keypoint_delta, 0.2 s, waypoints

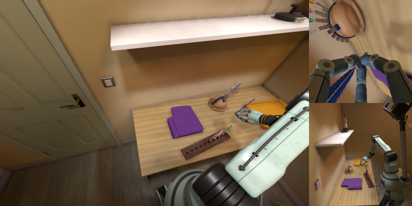R 608 678 485, -28 63 72, -70 38 -60, 7, tips 0 -11 146, 8 5 147, -11 8 146. Base. Camera 834, 0 76 66, 100 0 0

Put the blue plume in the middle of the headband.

R502491550502503498511498507t501511494i488491491m513491492 B500500500
